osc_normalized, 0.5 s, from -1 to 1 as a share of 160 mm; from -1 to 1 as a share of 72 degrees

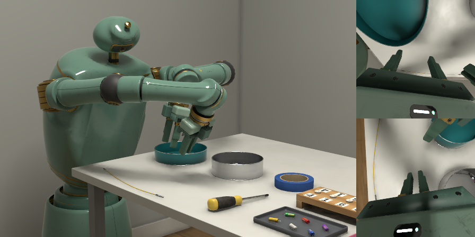R 622 -118 92, -51 7 -86, -2 100 9, 15. L 496 -51 88, -14 -21 -97, 88 -47 -3, 68. Camera 1760 -1430 524, -65 73 -19, 75 66 -1

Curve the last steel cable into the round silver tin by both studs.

[0.043, -0.485, -0.002, -0.007, -0.024, 0.698, 0.68, -0.438, -0.368, 0.001, 0.032, -0.034, -0.347, -0.61]
